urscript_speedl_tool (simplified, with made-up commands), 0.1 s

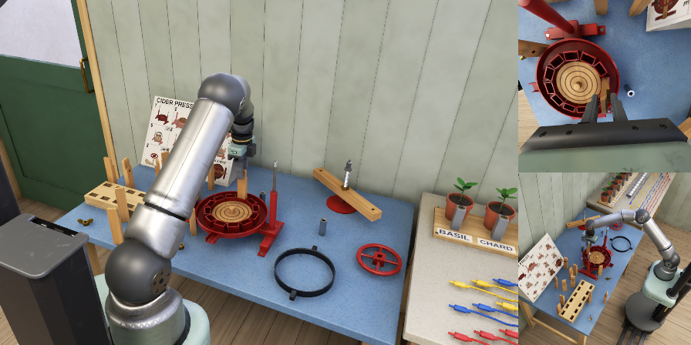R -43 660 1104, 0 100 0, 40 0 92, 22. Base. Camera 832, 1 51 86, 100 -2 0

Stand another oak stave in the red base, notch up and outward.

speedl(in_tool([0.025, 0.003, -0.110, -0.01, -0.01, 0.04]), a=5)
rq_move(204)
set_base([0.000, 0.000, 0.00])
